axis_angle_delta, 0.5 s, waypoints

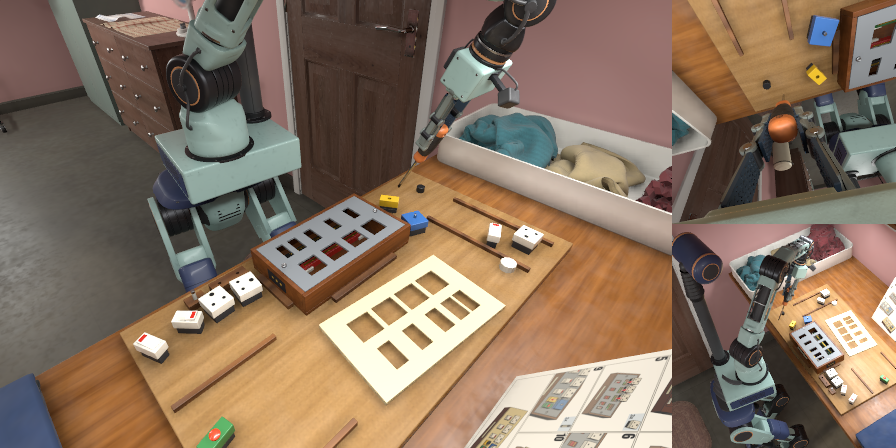R 341 334 957, -42 -5 -90, 12 -99 0, 31. Base. Camera 802 -225 1278, -65 45 -61, 58 82 -1

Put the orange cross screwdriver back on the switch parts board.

position: 4.2 0.5 -3.3; rotation: 0.15 -0.99 0.01 10.0; gripper: 2.8
base: 0.0 0.0 0.0
